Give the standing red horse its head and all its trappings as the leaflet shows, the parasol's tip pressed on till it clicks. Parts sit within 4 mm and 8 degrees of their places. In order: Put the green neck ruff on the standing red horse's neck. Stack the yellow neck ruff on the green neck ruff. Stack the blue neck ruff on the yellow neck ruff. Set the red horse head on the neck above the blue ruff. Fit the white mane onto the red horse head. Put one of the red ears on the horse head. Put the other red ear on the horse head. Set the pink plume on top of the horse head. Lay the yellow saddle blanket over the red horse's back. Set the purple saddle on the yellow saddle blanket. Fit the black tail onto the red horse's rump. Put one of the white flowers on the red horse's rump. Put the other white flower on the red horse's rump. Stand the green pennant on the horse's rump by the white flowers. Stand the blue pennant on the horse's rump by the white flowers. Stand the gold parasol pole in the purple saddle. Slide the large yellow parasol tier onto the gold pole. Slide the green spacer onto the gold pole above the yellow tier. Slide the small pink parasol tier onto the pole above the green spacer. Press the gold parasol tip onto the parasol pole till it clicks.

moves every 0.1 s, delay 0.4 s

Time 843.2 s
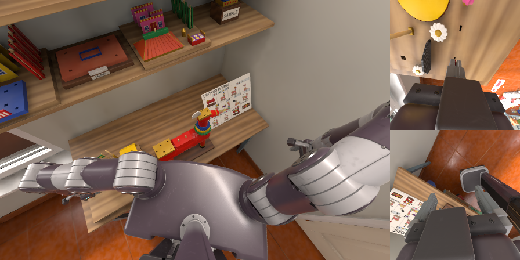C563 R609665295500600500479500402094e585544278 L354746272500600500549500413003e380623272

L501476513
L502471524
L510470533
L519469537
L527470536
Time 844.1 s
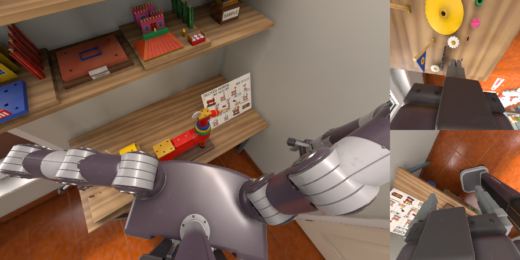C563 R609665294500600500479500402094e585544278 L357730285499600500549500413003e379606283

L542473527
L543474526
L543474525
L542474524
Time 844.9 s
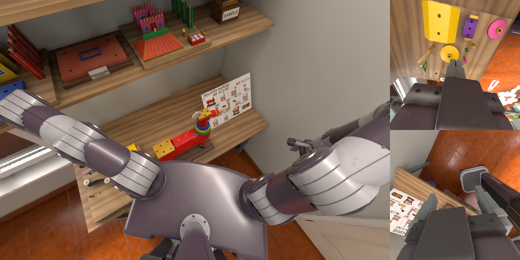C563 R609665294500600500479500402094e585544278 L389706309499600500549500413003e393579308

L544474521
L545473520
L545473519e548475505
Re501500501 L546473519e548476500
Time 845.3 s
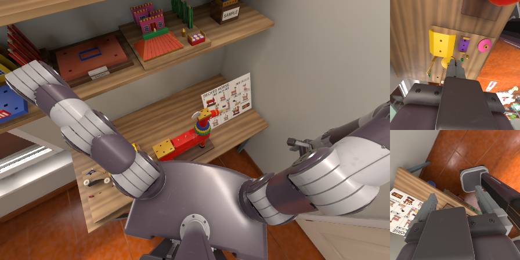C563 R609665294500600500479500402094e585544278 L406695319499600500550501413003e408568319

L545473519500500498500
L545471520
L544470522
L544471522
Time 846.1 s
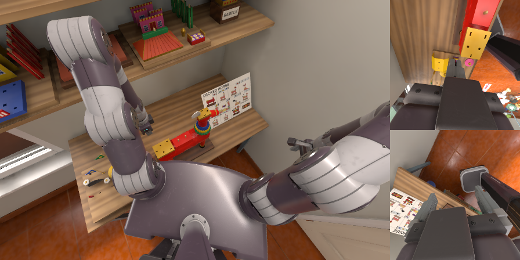C563 R609665294500600500479500402094e585544278 L441674335500600500550500413003e447546321

L546473517
L546473516
L546474516
L546476517
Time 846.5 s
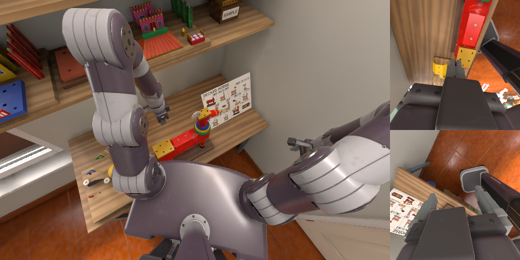C563 R609665294500600500479500402094e585544278 L462661344499600500550501413003e461541314

L547479517
L548487516
L546496515
L536505512
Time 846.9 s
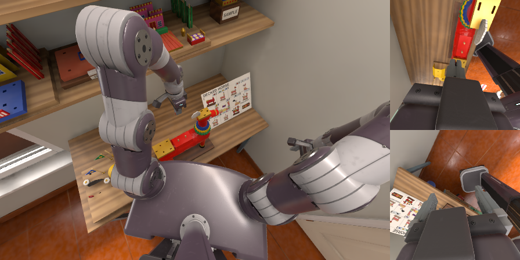C563 R609665294500600500479500402094e585544278 L482650352499600500550501413003e469539309

L524511508
L512515504
L504516501
L500511499500500499500
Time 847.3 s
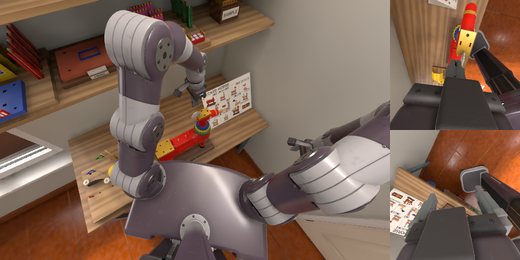C563 R609665294500600500479500402094e585544278 L502644359499600500550501413003e478542311

hold
hold
hold
hold
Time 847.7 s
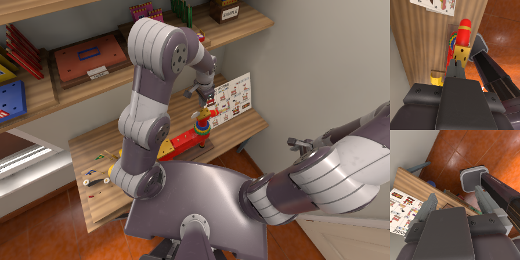C563 R609665294500600500479500402094e584544278 L509650361499600500550500413003e483546316

hold
L497499499
hold
hold
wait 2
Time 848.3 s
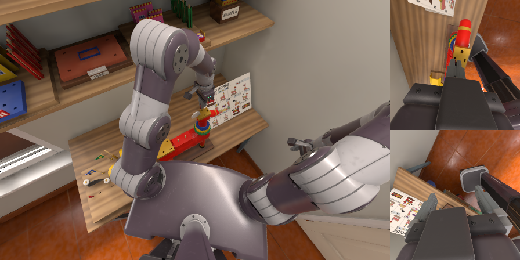C563 R609665294500600500479500402094e585544278 L509651361500600500550500413003e483547316

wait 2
L498500499
L499502498
L500504498
L500505498
L499504498
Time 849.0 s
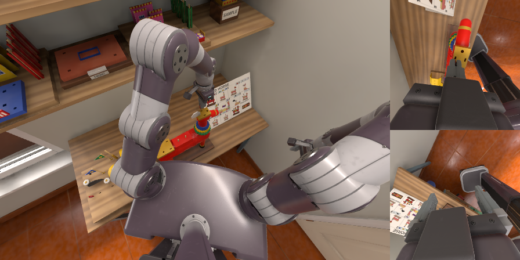C563 R609665294500600500479500402094e585544278 L508651361500600500550500413003e483547316

L498504498
L498505499
L499505499
L499505499
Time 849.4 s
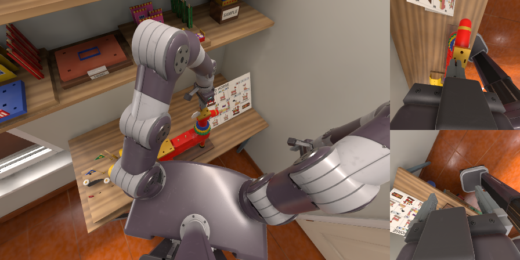C563 R609665294500600500479500402094e585544278 L509653360500600500550500413003e484547317

L499505499
L498504499
L498504499
L498503499
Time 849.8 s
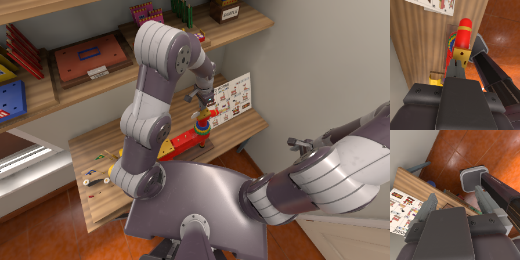C563 R609665294500600500479500402094e585544278 L509656360500600500550500413003e484548318

hold
hold
L499500499500500500510
hold
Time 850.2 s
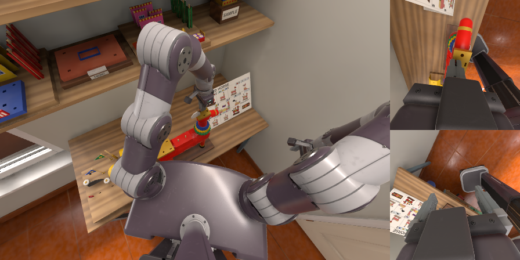C563 R609665294500600500479500402094e585544278 L509658360500600500550500413003e485549319

hold
hold
hold
hold
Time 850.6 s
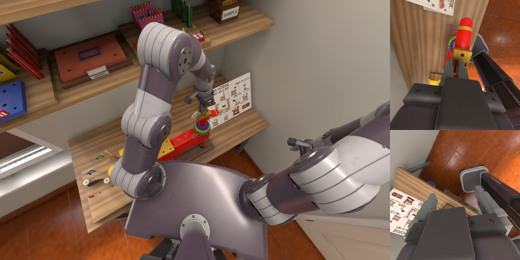C563 R609665294500600500479500402094e585544278 L509658360500600500550500413013e485550319

hold
hold
hold
hold
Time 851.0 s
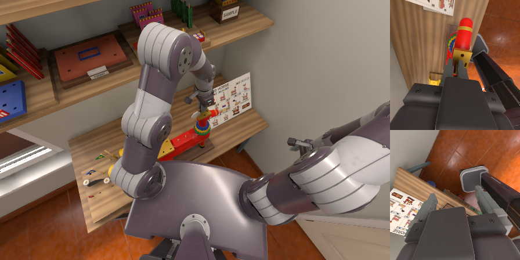C563 R609665294500600500479500402094e585544278 L509658360500600500550500413013e485550319

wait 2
Re504498503 L499490499e499493499
L498480499
L496470498
L490466497
L477474495
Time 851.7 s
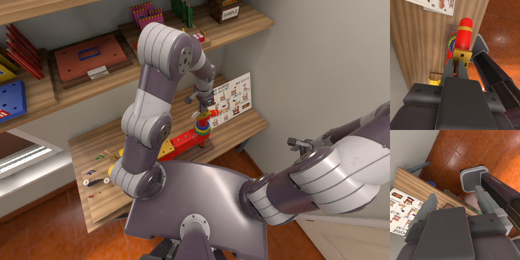C563 R609665294500600500479500402094e585544278 L509658360499600500550500413013e485550319

L464488493
L453503491
L448513489
L448520487
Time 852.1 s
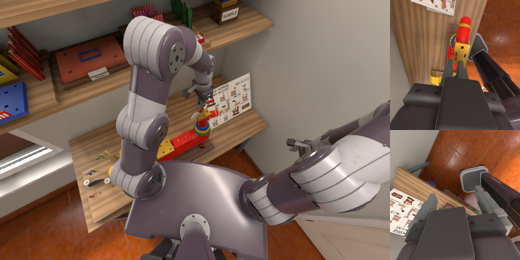C563 R609666294500600500479500402094e585545279 L506647360500600500549500413013e481545314

L448524486
L450525485
L450525484
L450526482
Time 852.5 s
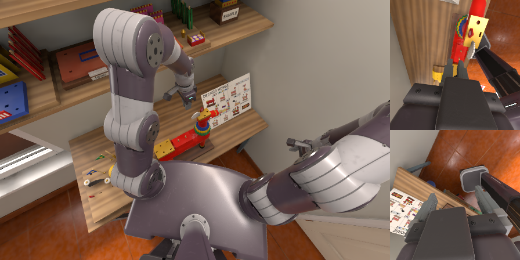C563 R609666294500600500479500402094e586545279 L487649356500600500550500413013e473541312

L450526480
L451526479
L452525478
L452526476
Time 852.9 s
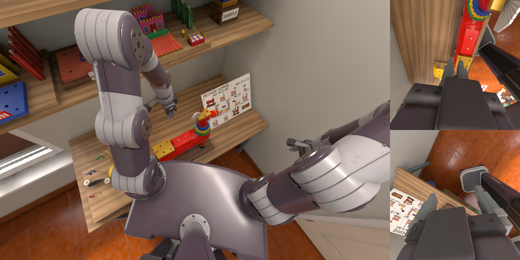C563 R609666294500600500479500402094e586545279 L466660350501600499550499413013e464542315

L452526476
L453526475
L453526473
L454527471501500502500
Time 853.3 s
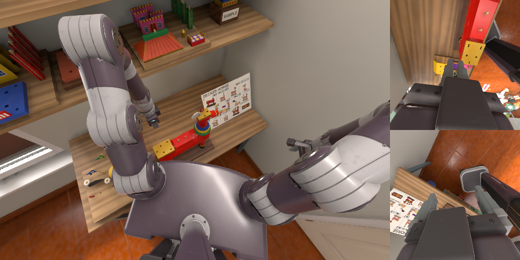C563 R609666294500600500479500402094e586545279 L447671342501600499549499413013e452546321

L456527470501500501500
L457526469
L457525470
L458525470
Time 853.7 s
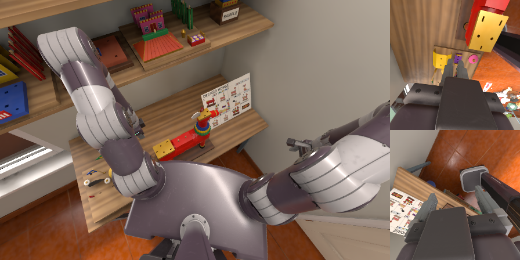C563 R609666294500600500479500402094e586545279 L427682332500600499550499413013e434554324

L458525470
L459525470
L459526469
L459526468
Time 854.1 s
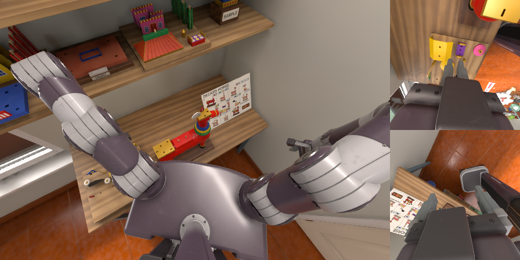C563 R609666294500600500479500402094e586545279 L410693320501600500550500413013e413564319

L460525467
L461525466
L460525466
L460524467
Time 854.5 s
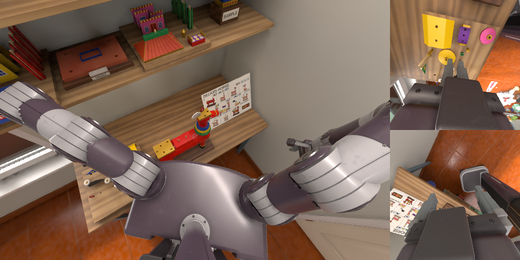C563 R609666294500600500479500402094e586545279 L392704307501600500550500413013e396575307

Re501500500 L459524467500500501500e488529467
Re501500500 L458524467e491532467
L460524466
L462524465
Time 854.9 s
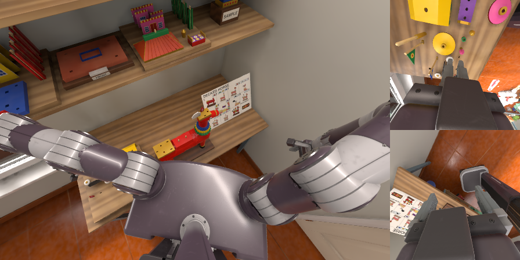C563 R609666294500600500479500402094e586545279 L376715293501600500550500413013e385587293

L463526466
L465527468
L468527472
L479524481
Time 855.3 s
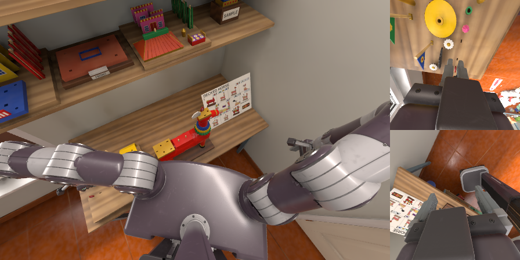C563 R609665295500600500479500402094e587544279 L359725280501600501549500413013e380599280

L491520490
L498511497
L500504500
hold
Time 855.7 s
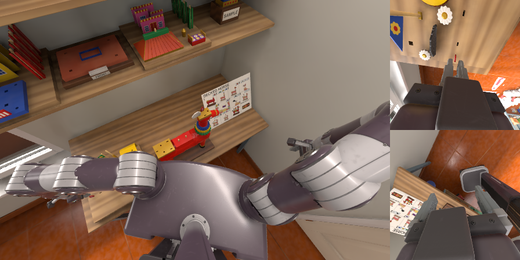C563 R609665295500600500479500402094e587544279 L345736267501600501550500413013e379617270

hold
hold
hold
hold
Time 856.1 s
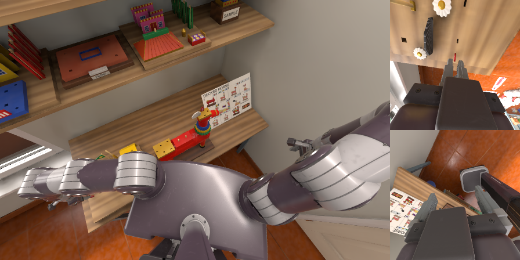C563 R609665295500600500479500402094e587544279 L343741266500600500550500413013e380624268

L502499501
hold
hold
hold
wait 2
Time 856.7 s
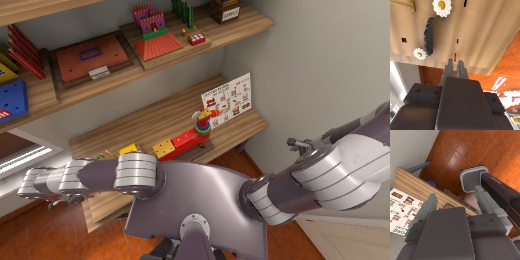C563 R609665295500600500479500402094e587544279 L344741266500600500550500413013e380624268

hold
L502506500
L502513500500501500500
L501519500
L501522500
L501518500
L500512500
hold
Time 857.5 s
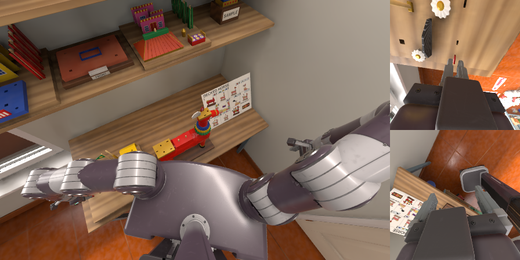C563 R609665295500600500479500402094e587544279 L344743266500600500549500413013e381627269

L501501500
hold
L501500500500500500487
L501499500
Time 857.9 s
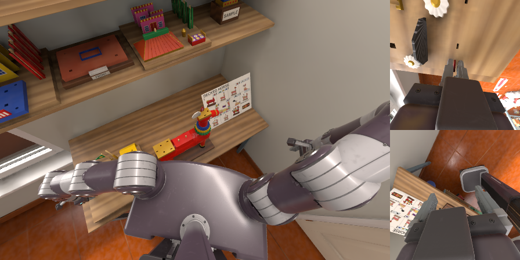C563 R609665295500600500479500402094e587544279 L344752266500600500549500413013e384637269

hold
hold
L501498500
L501493500
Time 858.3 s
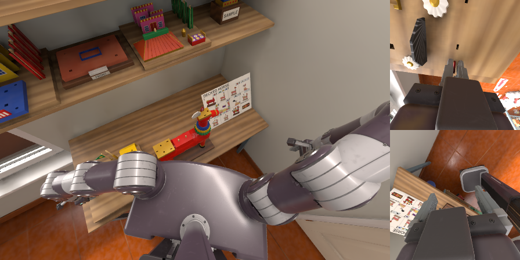C563 R609665295500600500479500402094e587544279 L344752266500600500549500413006e384638269

L500488500
L500485500
L501485500
L501490500
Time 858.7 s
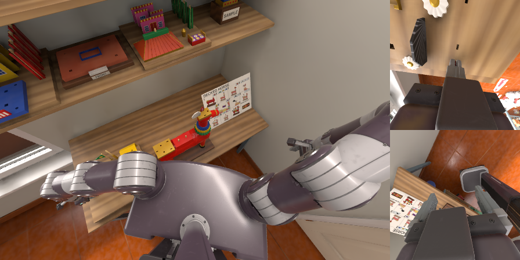C563 R609665294500600500479500402094e587544279 L344752266500600500549500413003e384638269

hold
hold
L502491502
L505482505
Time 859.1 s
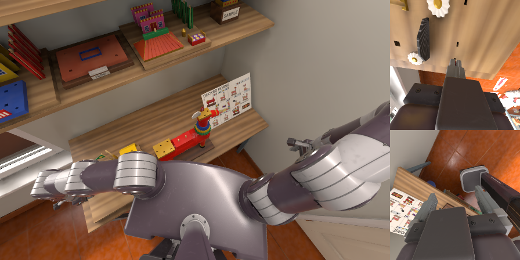C563 R609665295500600500479500402094e587544279 L344747266500600500549500413003e382631269

L514474514
L524470524
L530469532
L533470536
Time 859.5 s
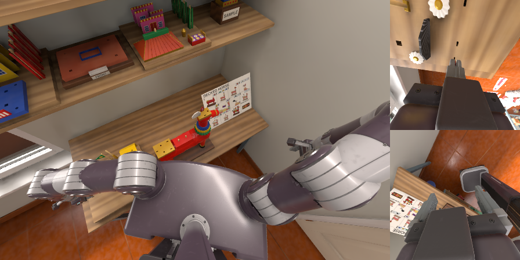C563 R609665295500600500479500402094e587544279 L344745266500600500549500413003e381628269

L534471536
L535471536
L535472535
L535472534
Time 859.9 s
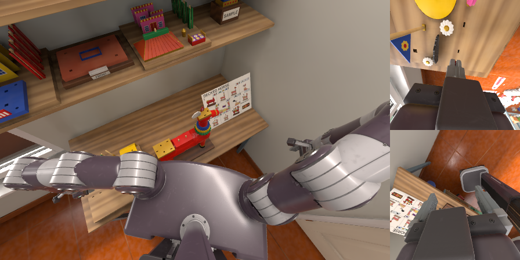C563 R609665295500600500479500402094e587544280 L352733275499600500549500413003e379611275

L536471533
Re500499500 L538471532e514469533
Re500500500 L538472531e516470533
L539472531e522471532
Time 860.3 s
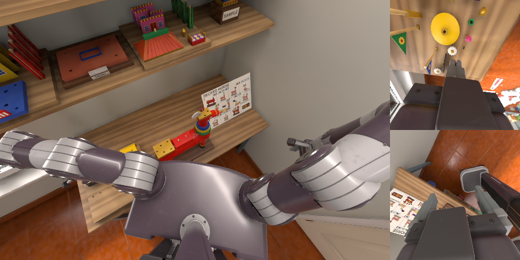C563 R609665294500600500479500402094e587544279 L365722288499600500549500413003e383595287

L538472531e528472531
Re500499500 L538471531501499499500e531472530
L540471530
L542471528
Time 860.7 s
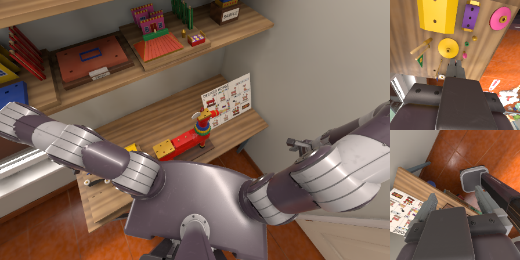C563 R609666294500600500479500402094e587545279 L382710303499600500549500413003e390583301

L542472525
L543472523
L543472523
L543472523e547475506
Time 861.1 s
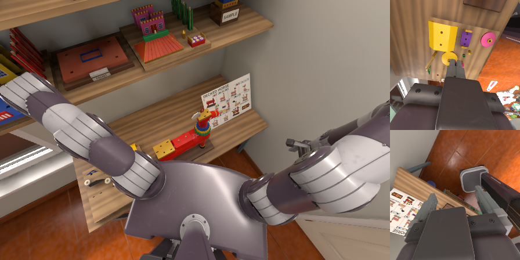C563 R609667294500600500479500402094e587545279 L399698316499600500549500413003e403571313

Re498502498 L543472522e549477498
L544471521
L546470520
L546471518
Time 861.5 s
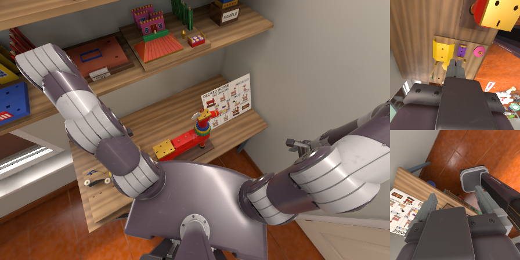C563 R609667294500600500479500402094e587545279 L417686327500600500550500413003e421559321

L547471518
L547471517500500498500
L547471516
L546471516
